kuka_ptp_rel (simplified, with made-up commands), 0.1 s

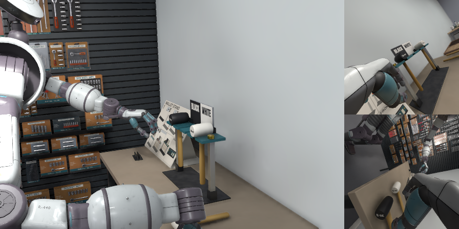R joints 6 53 10 93 112 -72 -131, 545 -490 89, 60 26 -76, -25 96 13, 55, tips 22 6 153, 22 109 154, 9 54 93. L joints 59 75 -69 115 143 1 -75, 646 258 203, 43 -37 -82, -63 53 -57, 20, tips 22 -38 153, 30 -78 155, 6 -78 155. Torso joints 513. Base. Camera 114 -1455 693, 35 91 -22, 93 -37 -4

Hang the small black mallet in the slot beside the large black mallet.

R: PTP_REL {A1 0.31, A2 -0.25, A3 -0.33, A4 -0.47, A5 -0.16, A6 -0.04, A7 -0.35}
L: GRIP(19.5)
